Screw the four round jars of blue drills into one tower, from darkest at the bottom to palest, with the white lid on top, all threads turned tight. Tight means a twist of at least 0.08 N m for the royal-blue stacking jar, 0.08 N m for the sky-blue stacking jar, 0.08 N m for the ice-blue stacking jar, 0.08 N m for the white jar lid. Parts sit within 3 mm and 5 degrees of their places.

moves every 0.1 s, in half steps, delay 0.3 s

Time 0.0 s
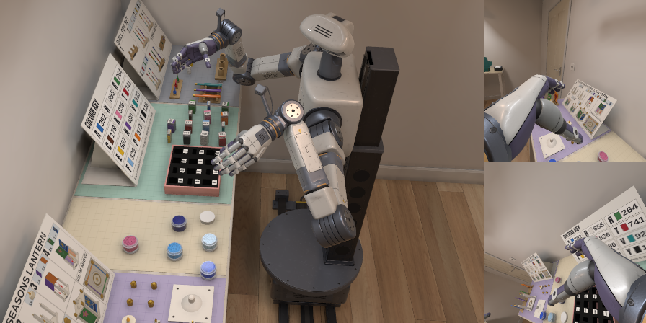C543 R467757636492513401401510510096t515488623i521606624m504606625r487607622l472604602e515819722 L495745513418556485513543589096t515512623i521394624m504394625r487393622l472396602e572779485

hold
R500496500 L500496500
R500488500e500488500 L500488500e500488500
R500478500e500478500 L500478500e500478500
R500468500e500468500 L500468500e500468500
R500458500e497458500 L500458500e497460500
R500448500e494450497 L500448500e494452500
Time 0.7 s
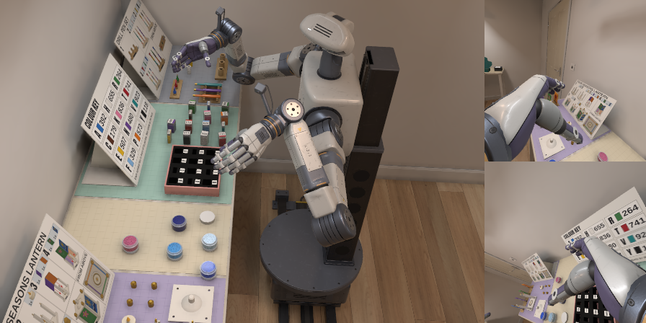C543 R467755636492513401401510510096t515488623i521606624m504606625r487607622l472604602e514818722 L495743513418556485513543589096t515512623i521394624m504394625r487393622l472396602e571778485

R500448500e496450499 L500448500e497450500
R500456500e500456500 L500456500e500456500
R500460500e501458501 L500460500e503458500
R500460500e501458501 L500458500e500458500
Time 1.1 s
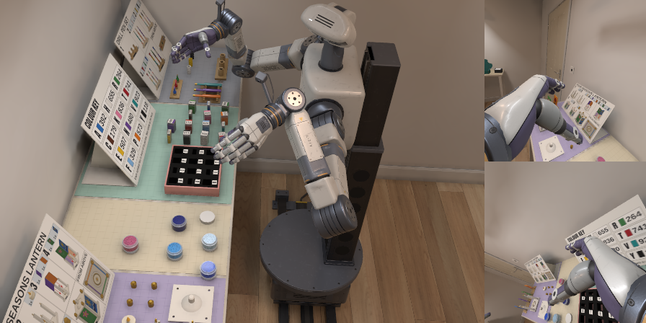C543 R467745636492513401401510510096t515488623i521606624m504606625r487607622l472604602e514809721 L495734513418556485513543589096t515512623i521394624m504394625r487393622l472396602e571770485

R500458500e500458500 L500458500e500458500
R500460500e501460499 L500458500e500458500
R500458500e500460500 L500460500e500458500
R500460500e500460500 L500460500e500460500
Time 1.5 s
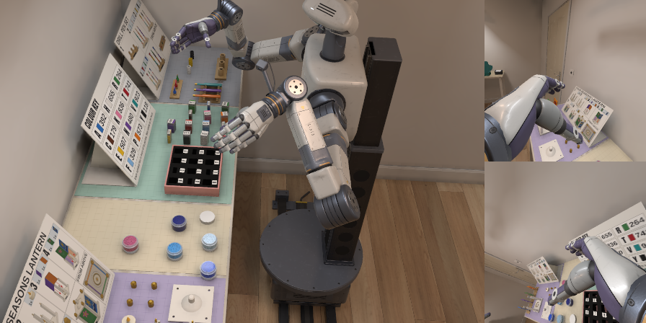C543 R467736636492513401401510510096t515488623i521606624m504606625r487607622l472604602e514800721 L495725513418556485513543589096t515512623i521394624m504394625r487393622l472396602e571761485

R500458500e500458500 L500458500e500458500
R500460500e501458501 L500458500e500458500
R500458500e501458501 L500458500e500458500
R500456500e500458500 L500458500e500458500
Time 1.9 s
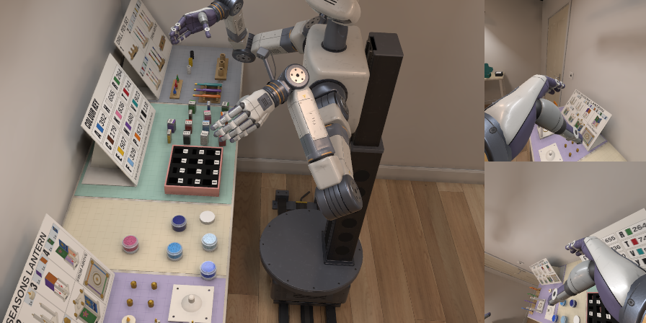C543 R467728636492513401401510510096t515488623i521606624m504606625r487607622l472604602e514791721 L495716513418556485513543589096t515512623i521394624m504394625r487393622l472396602e571752485

R500456500e500458500 L500458500e500456500
R500460500e500460500 L500460500e503458500
R500462500e500460500 L500460500e500460500
R500462500e500462500 L500462500e500462500
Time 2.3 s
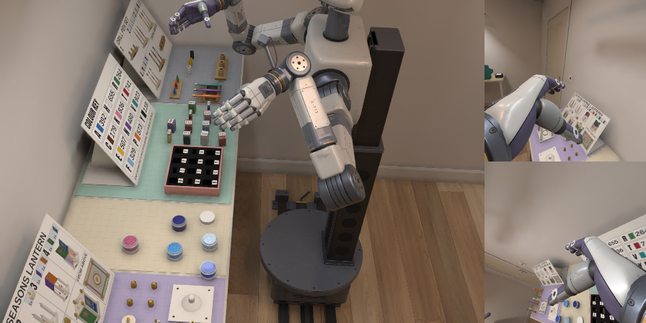C543 R467718636492513401401510510096t515488623i521606624m504606625r487607622l472604602e514782721 L495707513418556485513543589096t515512623i521394624m504394625r487393622l472396602e571743485

R500464500e503464500 L500464500e503464500
R500472500e509470503 L500474500e506470500
R500484500e507482501 L500484500e504482501
hold
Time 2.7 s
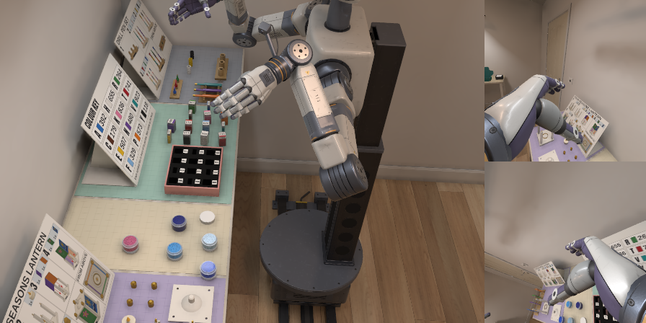C543 R467710636492513401401510510096t515488623i521606624m504606625r487607622l472604602e514773721 L495698513418556485513543589096t515512623i521394624m504394625r487393622l472396602e571734485

L500500500
hold
hold
hold
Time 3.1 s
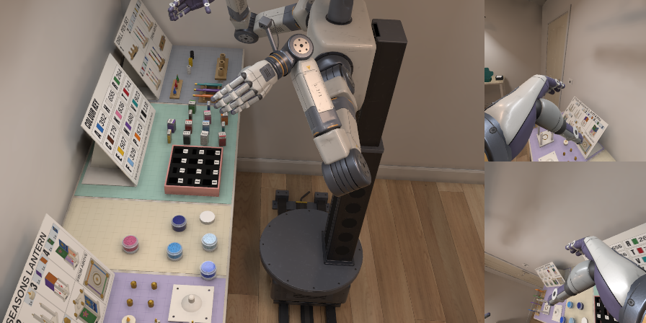C543 R467707636492513401401510510096t515488623i521606624m504606625r487607622l472604602e515769722 L495696513418556486513543589096t515512623i521394624m504394625r487393622l472396602e572730485

B500501501
B500507503
B500517506
B500528510
B500538514
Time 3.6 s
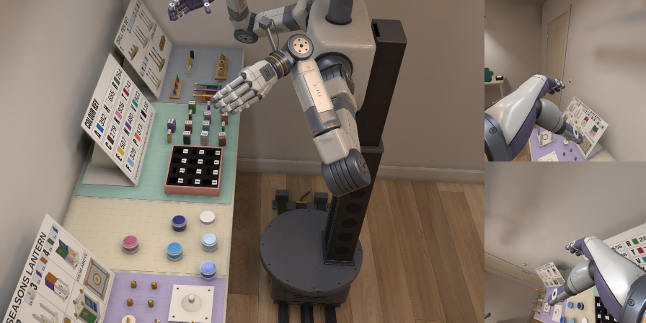C543 R467707636492513401401510510096t515488623i521606624m504606625r487607622l472604602e515769721 L495696513418556485513543589096t515512623i521394624m504394625r487393622l472396602e572730485

B501547517
B502555519
B502559521
B503564524
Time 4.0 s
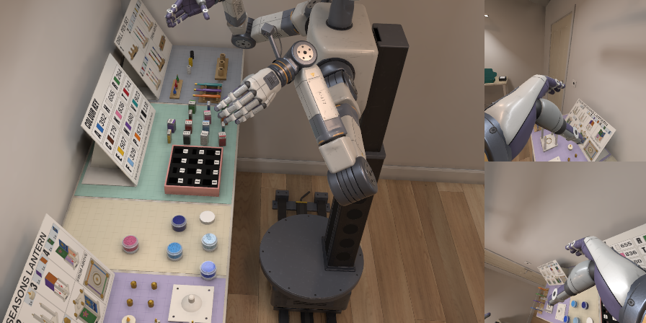C543 R467707623494513401401510507096t515488623i521606624m504606625r487607622l472604602e512769709 L498695501419556483511543590096t515512623i521394624m504394625r487393622l472396602e575730474

B505566525
B506569525
B507568525
B509567525
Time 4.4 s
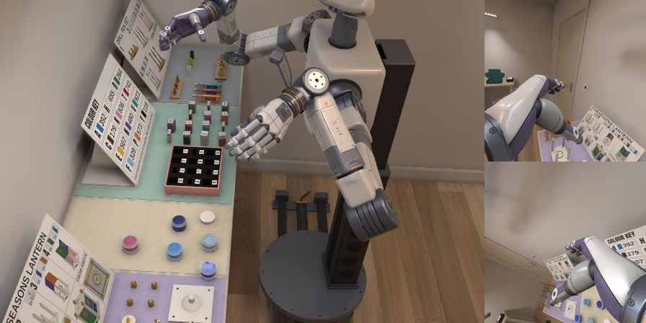C543 R465707594500513401401510502096t515488623i521606624m504606625r487607622l472604602e505769678 L503696474420556479506543590096t515512623i521394624m504394625r487393622l472396602e583730448

B510562523
B509556521
B509551519
B509543516
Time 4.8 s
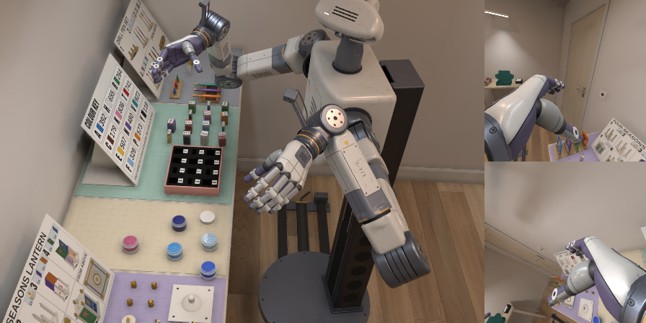C543 R465707549508514401401510493096t515488623i521606624m504606625r487607622l472604602e497769642 L513696433422556472498543590096t515512623i521394624m504394625r487393622l472396602e593730418

B508535513
B505525509
B503515506
hold
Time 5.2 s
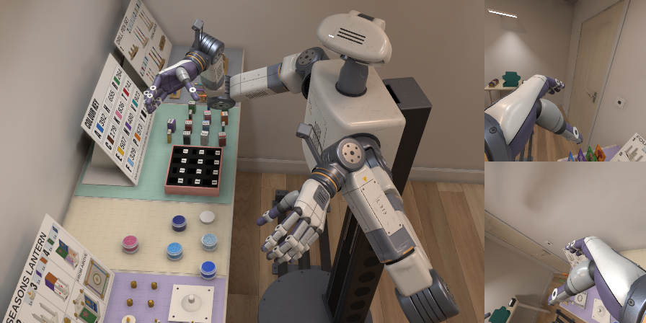C543 R465707519514514402401510487096t515488623i521606624m504606625r487607622l472604602e492769614 L520696406423556468493543590096t515512623i521394624m504394625r487393622l472396602e600730396

hold
hold
hold
hold
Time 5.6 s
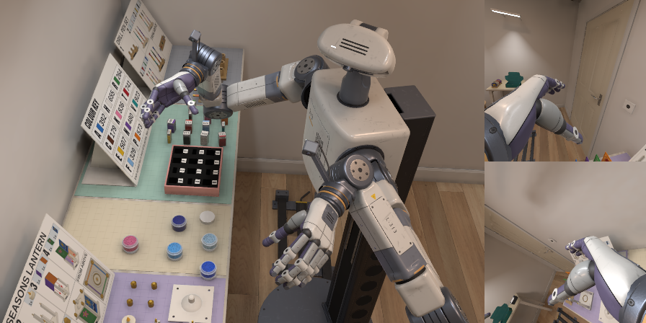C543 R465707509516514402402510485096t515488623i521606624m504606625r487607622l472604602e490769604 L522696396424556466491543590096t515512623i521394624m504394625r487393622l472396602e603730389

hold
hold
hold
hold
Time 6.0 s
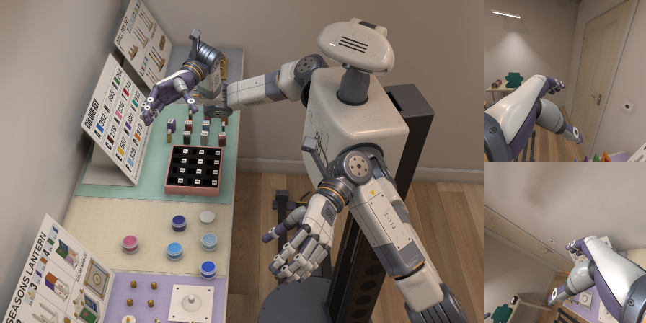C543 R465707510516513402402510486096t515488623i521606624m504606625r487607622l472604602e490769605 L522696398424556466491543590096t515512623i521394624m504394625r487393622l472396602e603730389

E491501
E468503
E436506
E403509
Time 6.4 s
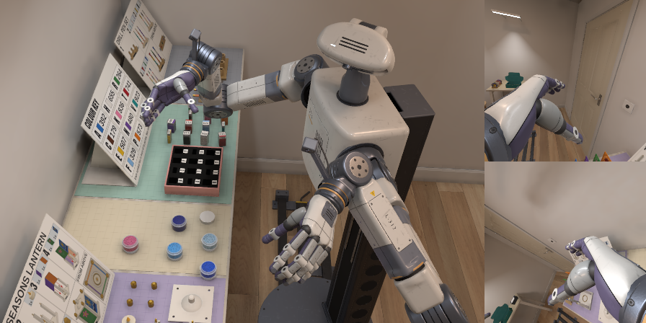C543 R465707510516513402402510486096t515488623i521606624m504606625r487607622l472604602e490769604 L522696398424556466491543590096t515512623i521394624m504394625r487393622l472396602e603730389

E377511
E361513
E358513
E370512
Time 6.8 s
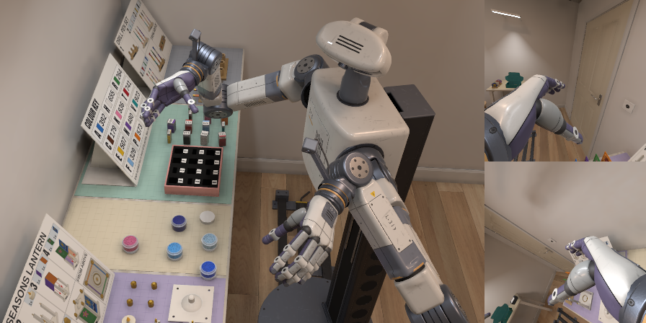C543 R465707510516513402402510486096t515488623i521606624m504606625r487607622l472604602e490769604 L522696397424556466491543590096t515512623i521394624m504394625r487393622l472396602e603730389

E395510
E430506
hold
hold
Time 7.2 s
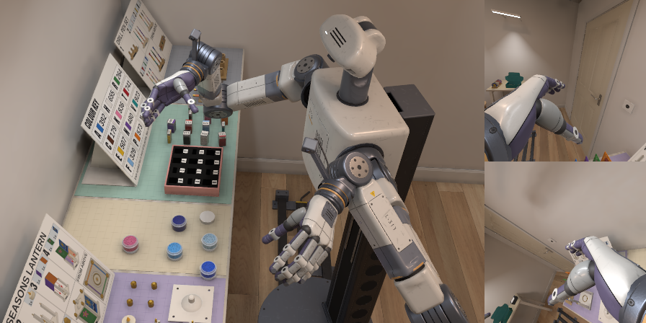C543 R465707510516513402402510486096t515488623i521606624m504606625r487607622l472604602e490769604 L522696397424556466491543590096t515512623i521394624m504394625r487393622l472396602e603730389

hold
hold
hold
hold
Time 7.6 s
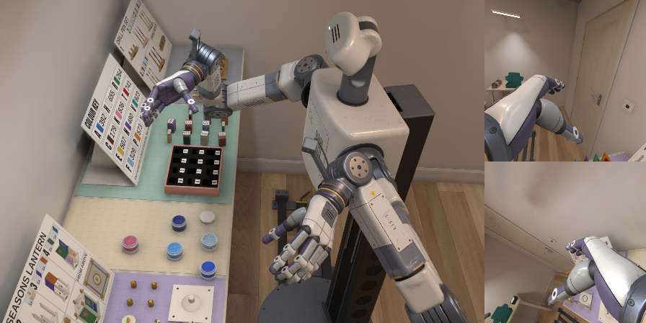C543 R465707510516513402402510486096t515488623i521606624m504606625r487607622l472604602e490769604 L522696398424556466491543590096t515512623i521394624m504394625r487393622l472396602e603730389

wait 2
Ri501500500r500489501l500498501
Ri502500500m501500500r500458494l502476507
Ri502500500m502500500r502437467l506446496
Rm502500500r503450448l507439468
Rr502478457l504464454
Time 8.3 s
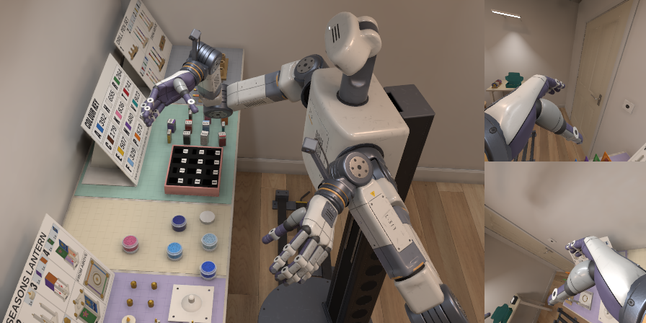C543 R465707510516513402402510486096t515488623i521606624m504606625r487604622l472604603e490769604 L522696397424556466491543590096t515512623i521394624m504394625r487393622l472396602e603730389

Rl502490464
Rl500500487
Rr500500498l501500498
R500504498502500500500r500500498l500500498
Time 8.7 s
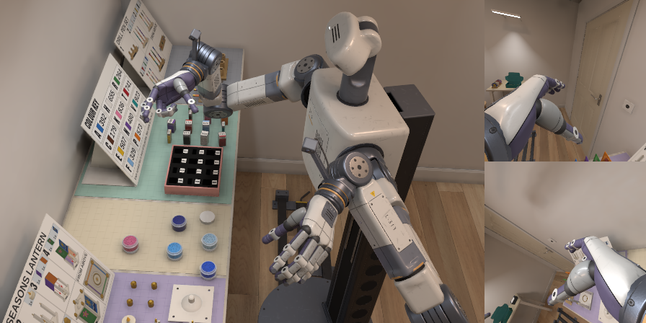C543 R465707510516513402402510486096t515488623i523606624m506606625r490540572l478538569e490769604 L522696397424556466491543590096t515512623i521394624m504394625r487393622l472396602e603730389

R499520488508500504500r500500498l500501497
R497548474518498507500r500500498l500500498
R498580458529496512500r500500498l500500499e505514488
R501612446541492518500e507520482
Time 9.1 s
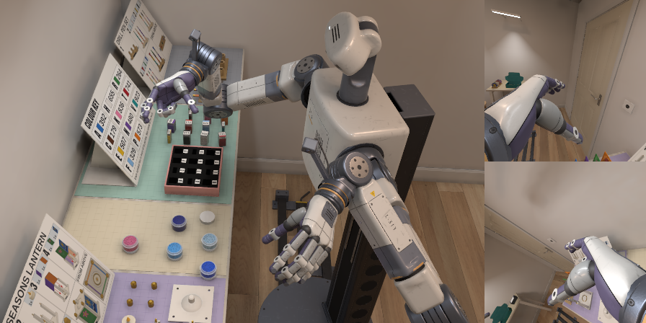C543 R465708510516515402402510486096t515488623i523606624m506606625r490539569l479539561e490769604 L522696398424556466491543590096t515512623i521394624m504394625r487393622l472396602e603730389

R511640437551488523500r500501499e507522480
R521664437560484527500e509522479
R531678444566478530500e511524477
R541684454568470532500e513524477
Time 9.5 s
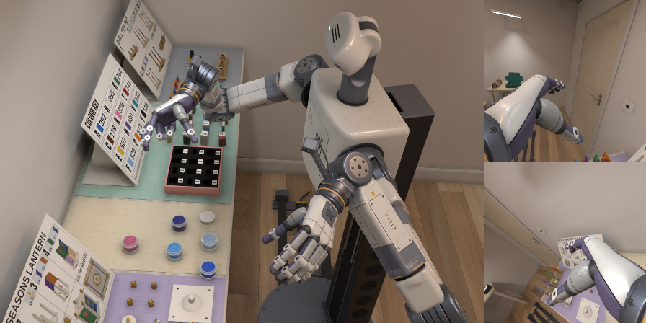C543 R465728500517539410402503483096t515488623i523606624m506606625r490539567l478539560e491772602 L522696398424556466491543590096t515512623i521394624m504394625r487393622l472396602e603730389

R552684467568466532500e513526477
R559676481566462534500e515526477
R562660493562460533500e515524479
R558638503556462529500e513520481
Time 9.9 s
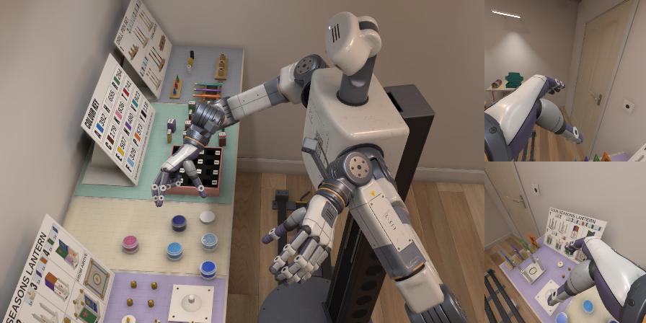C543 R472767490517579442407494464096t515488623i523606624m506606625r490540566l478539560e494777598 L522696397424556466491543590096t515512623i521394624m504394625r487393622l472396602e603730389

R553612509545466524500e511516485
R543584510535470518500e509514487
R529556508525478513500e508508492
R514530505512488507500
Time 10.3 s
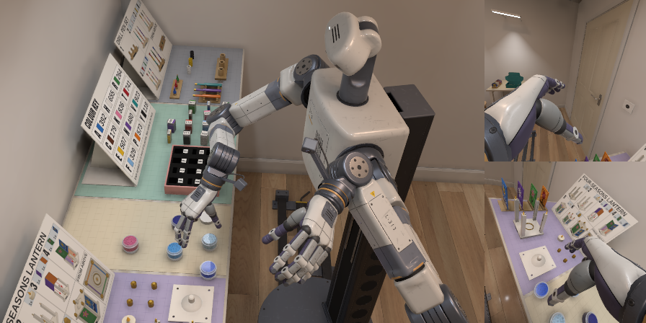C543 R483797491509598480420495440096t515488623i523606624m506606625r490540566l478539560e497782593 L522696397424556466491543590096t515512623i521394624m504394625r487393622l472396602e603730389

hold
hold
hold
R500520498500526498500t500508501i500489501m500492500
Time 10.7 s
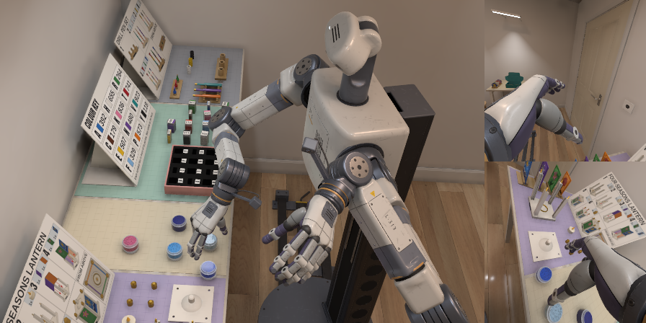C543 R489810493500600500432500427096t515488623i523606624m506606625r490540566l478539560e498784592 L522696397424556466491543590096t515512623i521394624m504394625r487393622l472396602e603730389

R500544498500554498500t500512501i500485501m500488500
R502566496502574500500t500513501i501487500m500488500
R500574496502582500500t500507500i501496500m500489500e555552439
R500568496500578500500t500506500i500497500m500495500e551542439
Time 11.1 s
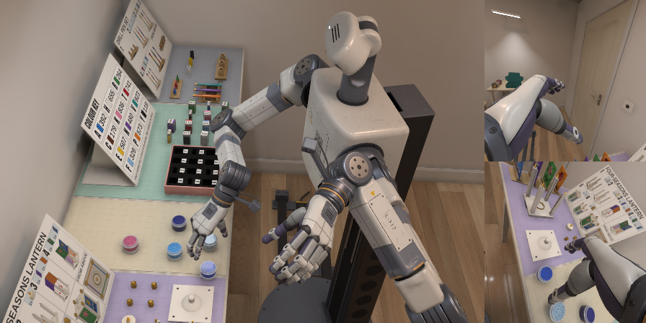C543 R489814493501600500423500436093t515492624i523598626m506602625r490540566l478539560e500785591 L522696398424556466491543590096t515512623i521394624m504394625r487393622l472396602e603730389

R498554496500566502500t500502500m501500500
R500528498500538502500t500508500i500495500m500499500r500500499l501500499
Rt500501500i500499500m500499500r500500499l501500500
R500500502500502500500t500506500i500498500m500496500l500500499
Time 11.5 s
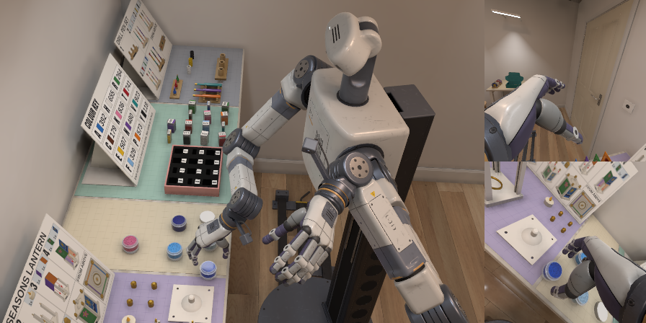C543 R489828492501600500401501486071t515503624i524589625m506590625r490540566l478539560e510796579 L522696397424556466491543590096t515512623i521394624m504394625r487393622l472396602e603730389

R500500500t500498500i500502500m500499500r500500501l500500501
hold
R496504498502500500500
R492512500502500502500
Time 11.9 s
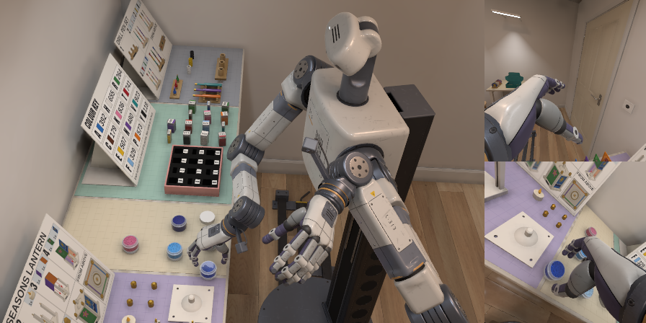C543 R489830492500600500400500497064t515508624i524587625m506588625r490540566l479539559e514798575 L522696398424556466491543590096t515512623i521394624m504394625r487393622l472396602e603730389

R492524500l500500499
R496536502
R498542500
R500542500
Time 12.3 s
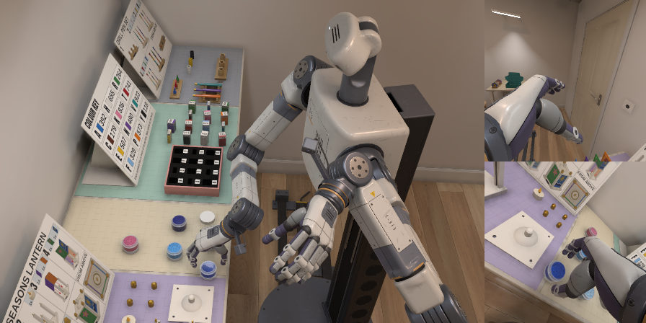C543 R488832492500600501400500497068t515506624i524588625m506589625r490540567l479539560e514798575 L522696397424556466491543590096t515512623i521394624m504394625r487393622l472396602e603730389

R500526500
hold
hold
hold
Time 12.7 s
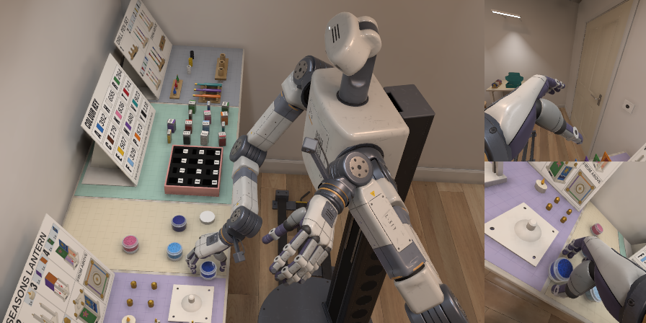C543 R488839492500600501400500497068t515506624i524588625m506589625r490540567l478539559e516799576 L522696398424556466491543590096t515512623i521394624m504394625r487393622l472396602e603730389

R500502500t500512500i500488500m500488500
R500504500
Rt500511500i500488500m500488500
Rt500510500i500488500m500488500
Rt500503499i500498499m500498499r500500499
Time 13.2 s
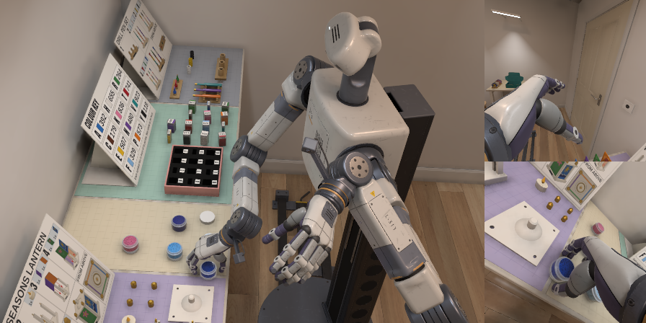C543 R488841492500600501400500497056t515511625i524582626m506582626r490540567l478539559e516800576 L522696397424556466491543590096t515512623i521394624m504394625r487393622l472396602e603730389

R500498500500494500500t501517496i499493498m500494497r500500497l501500498
R498486500500470500500t503531492i498488497m499489495e474484530
R498472502500440500500t503533491i498485497m499485495r500500497l501501497e455470555
R494458508500416498500t503534490i498481496m500482495r500500497e440454577
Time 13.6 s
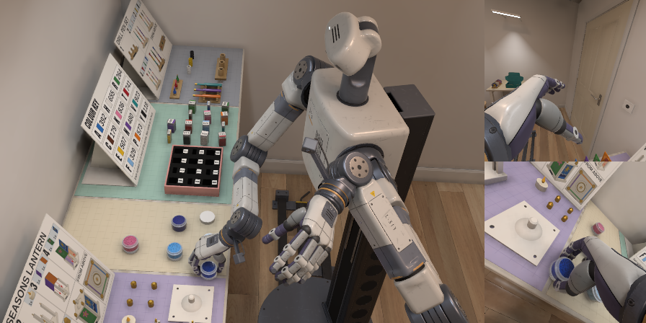C543 R488841492500600501400500497045t515515625i524574626m506575626r490540566l478539559e517800576 L522696397424556466491543590096t515512623i521394624m504394625r487393622l472396602e603730389

R493450512500400498500r500500497l501500498e433438588
R489450521500394498500m500484495r500500497l500500498e429422592
R486456529500394498500r500500497l500500498e433408588
R482466535498400498500e442404573
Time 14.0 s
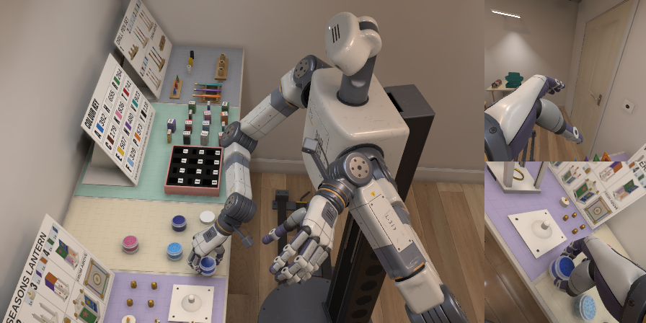C543 R487836493500600501408500460042t515518624i524576625m506575625r490540563l479540556e509794586 L522696397424556466491543590096t515512623i521394624m504394625r487393622l472396602e603730389

R480476537498408498500m500487496r500501497l500501498
R480484539498414498500
R480490537500420498500
R478496535500422498500i497480495m500488496r500501499l500501499
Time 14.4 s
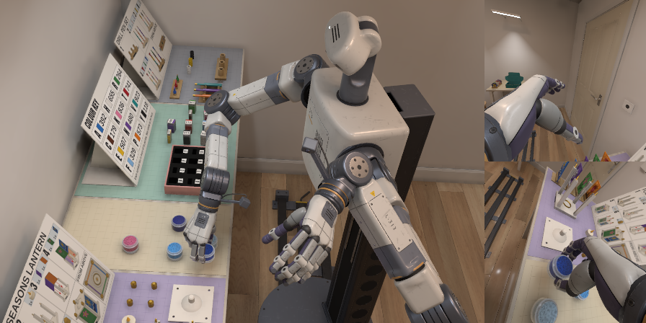C543 R484827499500600501469501405040t515518624i525576625m505571624r490540559l479540554e495776603 L522696398424556466491543590096t515512623i521394624m504394625r487393622l472396602e603730389

R478498537500420498500
R478498539498416498500
R478496539498412498500r499501499l500500499
R478498543500404498500e479488451
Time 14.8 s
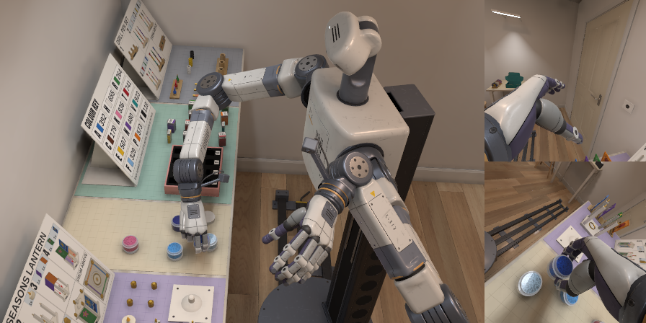C543 R480825507499600501527501404040t515519624i525576625m505571624r490541557l478541552e488763608 L522696397424556466491543590096t515512623i521394624m504394625r487393622l472396602e603730389

R477500547502396500500e477482439
R475500549502392500500e478482433
R475500549502392500500e480474435
R473498550502392500500e480468437
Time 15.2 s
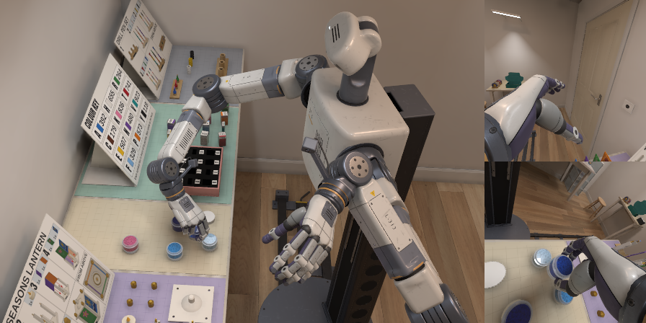C543 R476825515500600500574500433040t515519624i525576625m505571624r490542556l478542551e485760602 L522696398424556466491543590096t515512623i521394624m504394625r487393622l472396602e603730389

R473498550502394500500e485470449
R475500549502394500500e490474463
R477500547502396500500e491474474
R480500539502408502500i497479495m501489497r500501500e491470486
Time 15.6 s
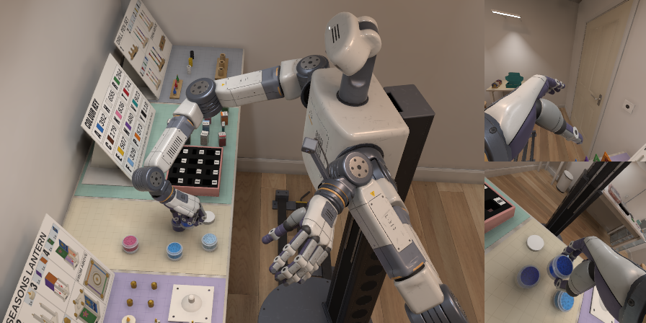C543 R470824527500600499599500514040t515519624i525576625m505571624r490542556l478541551e481755589 L522696397424556466491543590096t515512623i521394624m504394625r487393622l472396602e603730389

R485500527502430502500e489462489
R493500514502464502500e491472488
Rt504531491i497480495
R500500500502500500500t503523495i497484497m501493499r500501499
